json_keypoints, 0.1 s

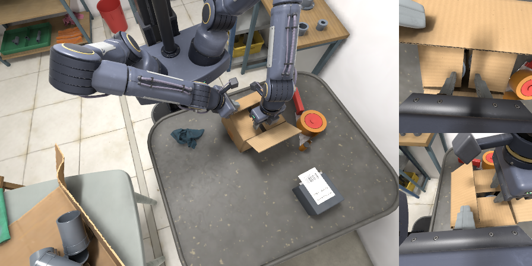R 383 106 188, 0 67 -74, 100 0 0, 0. L 478 170 138, 0 0 -100, 0 100 0, 40. Base. Camera 708 -169 867, -38 14 -91, 44 90 -5
{"right": {"points": [382.9, 25.3, 276.5, 373.1, 105.9, 187.6, 393.1, 105.9, 187.6]}, "left": {"points": [478.0, 169.7, 258.4, 477.6, 200.0, 138.4, 477.6, 139.9, 138.3]}, "base": [0.0, 0.0, 0.000]}

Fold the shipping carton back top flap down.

{"right": {"points": [390.9, 25.6, 255.0, 381.1, 105.9, 165.8, 401.1, 105.9, 165.8]}, "left": {"points": [478.3, 169.9, 256.7, 477.8, 199.9, 136.7, 477.8, 139.8, 136.8]}, "base": [0.0, -0.1, 0.001]}
